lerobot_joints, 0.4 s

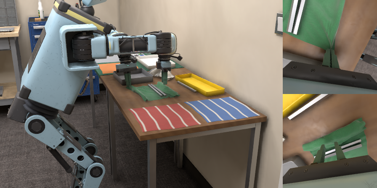R joints 119 7 -102 78 -88 78 -101, 530 15 832, 1 0 -100, -14 -99 0, 30. L joints 107 47 -99 135 -112 69 9, 352 120 802, 4 -24 -97, -99 -15 -1, 2. Torso joints 377. Base. Camera -106 -1612 1381, 28 90 -34, 95 -30 -1
{"right_j1.pos": 119.2, "right_j2.pos": 6.6, "right_j3.pos": -102.3, "right_j4.pos": 78.1, "right_j5.pos": -87.7, "right_j6.pos": 77.7, "right_j7.pos": -100.8, "right_grip.pos": 27, "left_j1.pos": 107.0, "left_j2.pos": 46.7, "left_j3.pos": -99.4, "left_j4.pos": 134.6, "left_j5.pos": -111.5, "left_j6.pos": 69.0, "left_j7.pos": 9.1, "left_grip.pos": 2, "t1.pos": 377.5, "forward.pos": 0.0, "left.pos": 0.0, "turn_left.pos": 0.0}

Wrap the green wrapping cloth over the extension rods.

{"right_j1.pos": 117.8, "right_j2.pos": 5.6, "right_j3.pos": -102.6, "right_j4.pos": 75.7, "right_j5.pos": -88.2, "right_j6.pos": 77.4, "right_j7.pos": -110.7, "right_grip.pos": 27, "left_j1.pos": 107.0, "left_j2.pos": 46.7, "left_j3.pos": -99.4, "left_j4.pos": 134.5, "left_j5.pos": -111.4, "left_j6.pos": 69.0, "left_j7.pos": 9.1, "left_grip.pos": 1, "t1.pos": 377.5, "forward.pos": -0.1, "left.pos": 0.0, "turn_left.pos": 0.0}
